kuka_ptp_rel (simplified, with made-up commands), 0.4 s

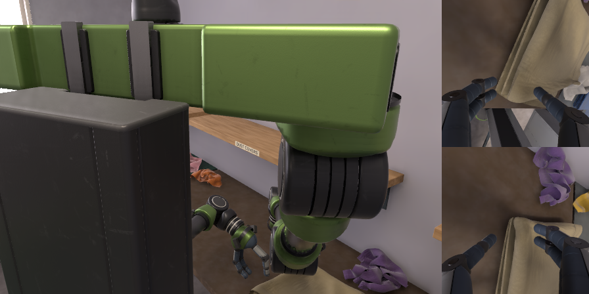R joints -21 33 55 2 -69 116, 681 -64 867, 18 -51 -84, -25 -85 46, 61, tips 0 -40 145, 12 38 147, -12 38 147. L joints -4 13 77 67 -95 88, 517 26 868, -8 -44 -89, -15 -88 45, 60, tips 0 39 146, 12 -38 147, -12 -38 146. Torso joints 688. Base. Camera -345 -283 1607, 84 43 -33, 45 -89 0

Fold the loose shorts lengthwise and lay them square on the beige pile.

R: PTP_REL {A1 0.95, A2 -8.20, A3 15.55, A4 4.18, A5 3.70, A6 -3.86}
R: GRIP(61.3)
L: PTP_REL {A1 -2.70, A2 -5.07, A3 13.86, A4 -7.71, A5 2.68, A6 1.24}
L: GRIP(60.3)
